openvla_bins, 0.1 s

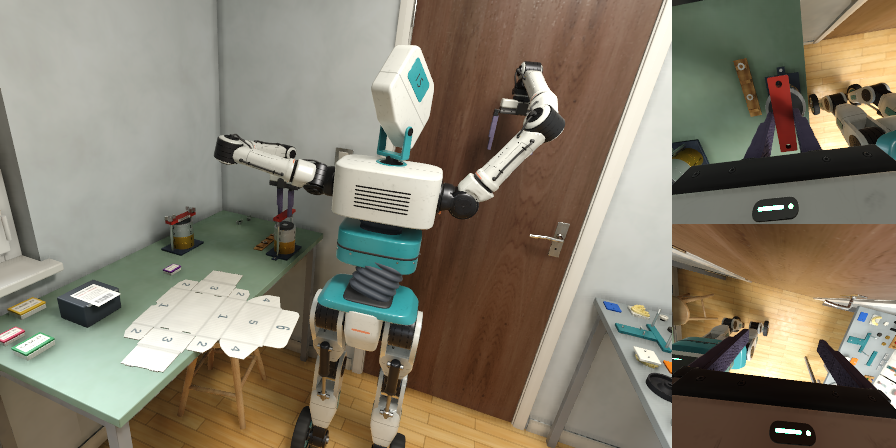R 625 -271 1363, -9 92 38, 96 18 -22, 128. L -218 -47 1616, -8 92 38, 93 20 -30, 34. Base. Camera 1566, 9 -92 -38

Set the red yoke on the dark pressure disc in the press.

128 128 128 128 128 128 255 128 130 128 128 128 128 51 128 128 128
